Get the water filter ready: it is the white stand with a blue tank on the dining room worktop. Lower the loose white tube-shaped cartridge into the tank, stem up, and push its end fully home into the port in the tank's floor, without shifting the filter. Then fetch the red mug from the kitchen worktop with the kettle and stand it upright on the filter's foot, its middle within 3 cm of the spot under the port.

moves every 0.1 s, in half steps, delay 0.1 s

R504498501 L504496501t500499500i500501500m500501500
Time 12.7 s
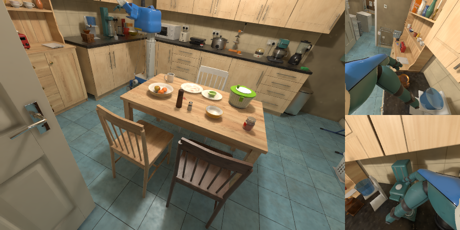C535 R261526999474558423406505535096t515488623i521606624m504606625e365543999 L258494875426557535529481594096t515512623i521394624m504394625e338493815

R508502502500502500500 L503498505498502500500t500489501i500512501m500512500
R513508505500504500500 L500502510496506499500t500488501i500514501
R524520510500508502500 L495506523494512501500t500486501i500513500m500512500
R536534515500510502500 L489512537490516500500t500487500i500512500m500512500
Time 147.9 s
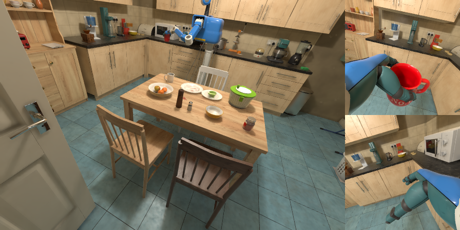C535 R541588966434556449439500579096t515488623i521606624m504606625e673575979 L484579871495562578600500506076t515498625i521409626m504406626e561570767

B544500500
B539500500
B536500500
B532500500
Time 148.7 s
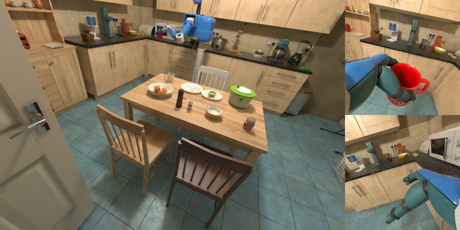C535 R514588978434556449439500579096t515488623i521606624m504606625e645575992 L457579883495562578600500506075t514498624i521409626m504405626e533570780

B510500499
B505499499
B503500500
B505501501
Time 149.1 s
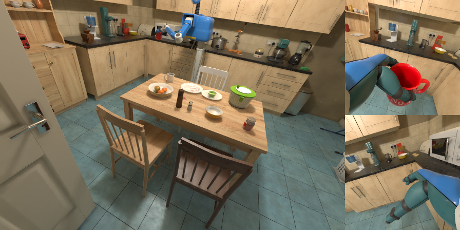C535 R511588980434556450439500579096t515488623i521606624m504606625e641575994 L454579885496562578600500506076t514498624i521409626m504406626e528570782

B510504500
B516505500
B522507500
B528508500
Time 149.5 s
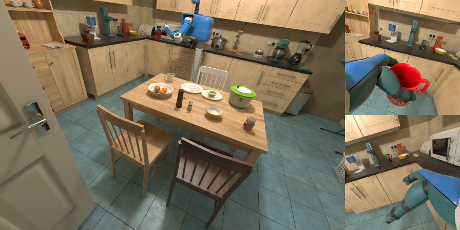C535 R507587980434556450439500579096t515488623i521606624m504606625e636575995 L450579886495562578600500506076t514498625i521409626m504406626e524570783

B534510500
B539512500
Lt504473499 B543513500
B548514499
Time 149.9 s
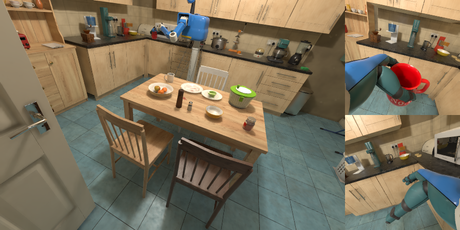C535 R491588983434556450439500579096t515488623i521606624m504606625e622575997 L434579888495562578600500506076t515498625i521409626m504406626e510570785

B552516499
B556517500
B560518500
B563519500
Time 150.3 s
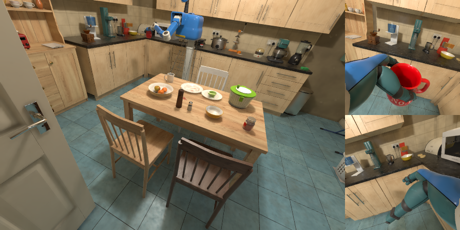C535 R468588986434556450439500579096t515488623i521606624m504606625e600575999 L410579891495562578600500506076t516498625i521409626m504406626e487570788

B566520500
B568520500
B571521500
B571522500
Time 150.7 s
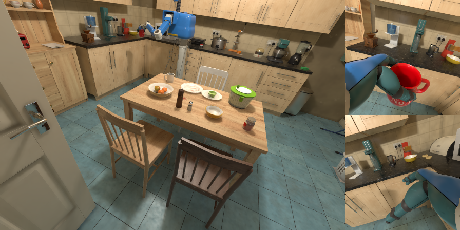C535 R438588990434556450439500579096t515488623i521606624m504606625e571575999 L381579895495562578600500506076t516498625i521409626m504406626e458570792

B572522499
B572522499
B573522500
B571521500
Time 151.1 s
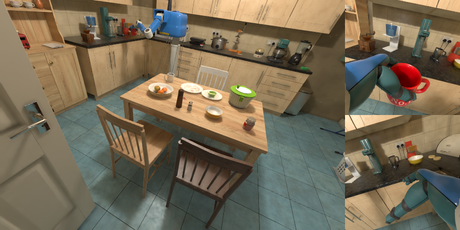C535 R407588994434556450439500580096t515488623i521606624m504606625e539575999 L349579900496562578600500506076t516498625i521409626m504406626e427570796

B572521500
B570521500
B567521500
B565520499
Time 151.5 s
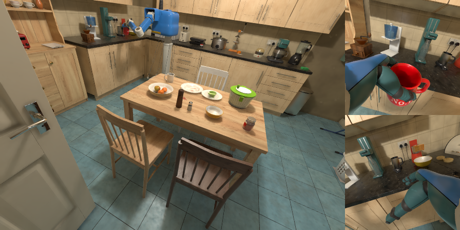C535 R375588999434556450439500580096t515488623i521606624m504606625e508575999 L318579905496562578600500506076t516498625i521409626m504406626e395570801

B563519499
B560518500
Lt502473498 B555517500
B552515500
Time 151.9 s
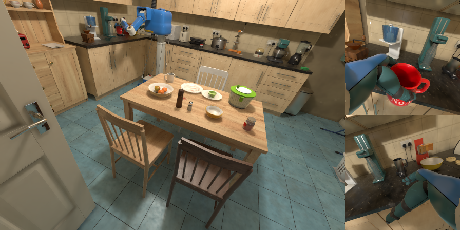C535 R348588999434556450440500580096t515488623i521606624m504606625e481575999 L291579908496562578600500506076t516498625i521409626m504406626e368570805

B548514500
B543513500
B537512500
B533510500
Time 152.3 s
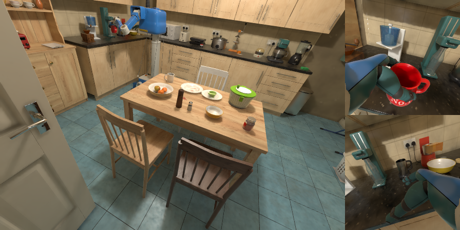C535 R328588999434556450440500580096t515488623i521606624m504606625e460575999 L270579911496562578600500505075t516498624i521409626m504406626e346570808

B527508500
B521506500
B516505500
B511503500
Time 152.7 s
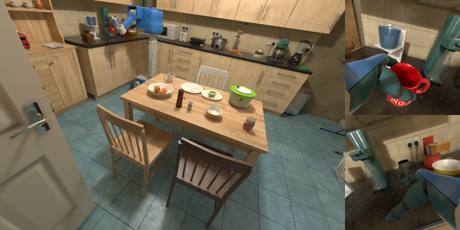C535 R317588999434556450440500580096t515488623i521606624m504606625e447575999 L259579913496562578600500505075t516498624i521409626m504406626e334570810

hold
hold
hold
hold
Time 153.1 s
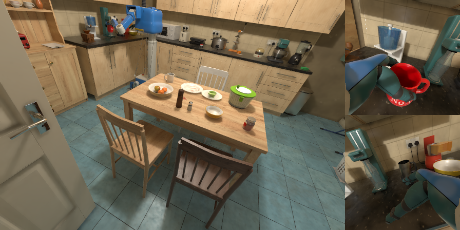C535 R315588999434556450440500580096t515488623i521606624m504606625e444575999 L257579913496562578600500505075t516498624i521409626m504406626e331570810

Lt501473499
hold
hold
hold
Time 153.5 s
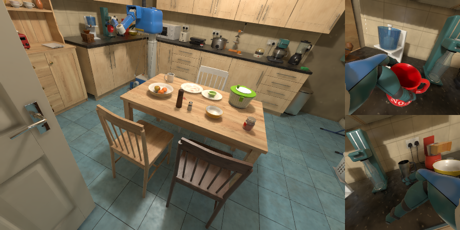C535 R315588999434556450440500580096t515488623i521606624m504606625e444575999 L257579913496562578600500505076t514498625i521409626m504405626e331570810

hold
L497500493500498500500
L487508487500496500500
L469518476500492500500
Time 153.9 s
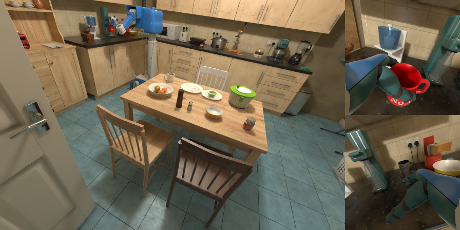C535 R315588999434556450440500580096t515488623i521606624m504606625e444575999 L257580913495562578600500506076t514498625i521409626m504405626e331570810

L454528467502488500500
L439540455502484500500
L428550446500482500500
L421552442500480500500
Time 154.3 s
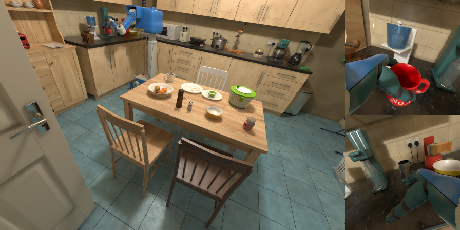C535 R315588999434556450440500580096t515488623i521606624m504606625e444575999 L246587906489561578599500515076t514498625i521409626m504405626e332572811

L421552444502480500500
L431544451502482500500
L444536458500484502500
L464522471500488502500
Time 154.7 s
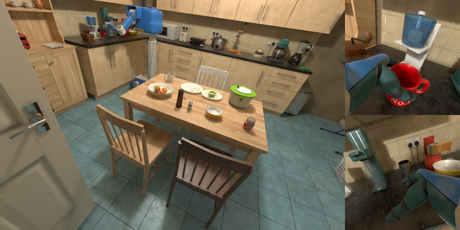C535 R315588999434556450440500580096t515488623i521606624m504606625e444575999 L231597895479561577596499527076t514498625i521409626m504405626e331574813

L477512482t504473499
L490502491500496500500
hold
hold
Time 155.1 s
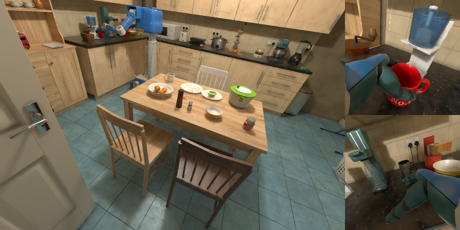C535 R315588999434556450440500580096t515488623i521606624m504606625e444575999 L226601891476561576595499531076t515498625i521409626m504406626e330575815

hold
hold
L495496503
L482498508
L459500515
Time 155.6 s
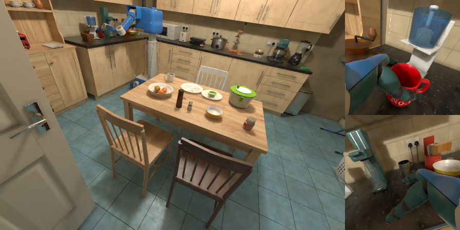C535 R315588999434556450440500580096t515488623i521606624m504606625e444575999 L225601892475561576595499532076t515498625i521409626m504406626e330576816

L442504521
L424506527500502502500
L415508529
L413506531e427488565
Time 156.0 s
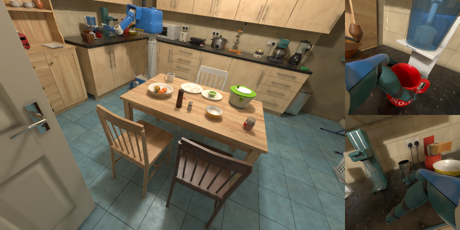C535 R315588999434556450440500580096t515488623i521606624m504606625e444575999 L212603896476561576595500530076t515498625i521409626m504406626e320575822

L417506532498500501500e430486570
L427504530e437484567
L438502529
L457502525
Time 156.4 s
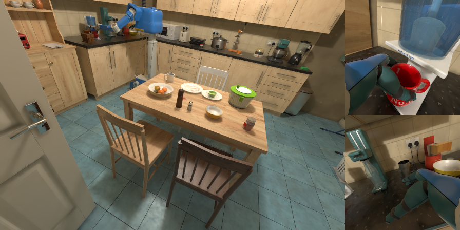C535 R315588999434556450440500580096t515488623i521606624m504606625e444575999 L195605902476561575595500530076t515498625i521409626m504406626e306571834

L470502522
L484502517
L491502512
L497504505
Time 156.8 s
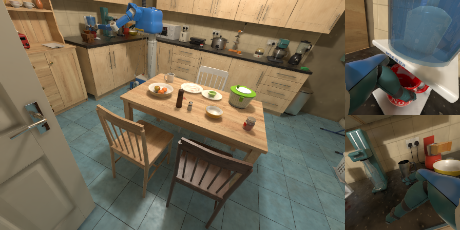C535 R315588999434556450440500580096t515488623i521606624m504606625e444575999 L189607907476561575595500530076t516498625i521409626m504406626e300569843

L500504502
L502504499t501473498
L504504499
hold
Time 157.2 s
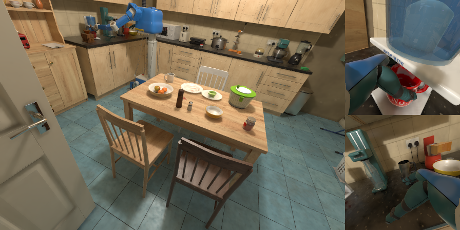C535 R316588999434556450440500580096t515488623i521606624m504606625e444575999 L188607907475561575595501530075t517498625i521409626m504406626e299569844

hold
L502496500
hold
Lt499474499m502508500
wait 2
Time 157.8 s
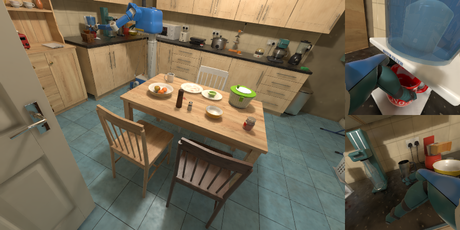C535 R315588999434556450440500580096t515488623i521606624m504606625e444575999 L188607907476561575595500530075t517498625i521409626m505406626e299569844

L502496499
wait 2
Lt499475499
Lt499488500i499507500m500504500
Lt500501500i500499500m500499500
Lt500502500i500497500m500497500
Lt500504500i500496500m500496500
Lt500511499i500488499m500489500
Lt499512498i500487498m500491500
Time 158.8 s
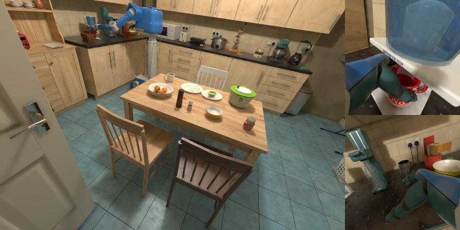C535 R315588999434556450440500580096t515488623i521606624m504606625e444575999 L188607907476561575595501531082t516501624i521406625m505403626e299569844

Lt499508498
Lt499503499i500498499m499498499
hold
Li500501501
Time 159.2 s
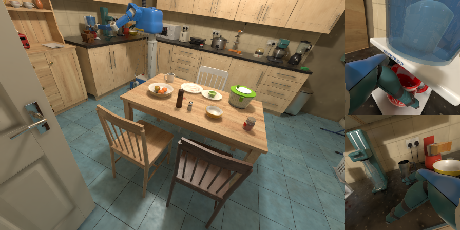C535 R315588999434556450440500580096t515488623i521606624m504606625e444575999 L188607907475561575595501531096t515512623i521394624m504394625e299569844

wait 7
Li501500500
hold
hold
hold
hold
hold
hold
L505498497i499500500
L507502489
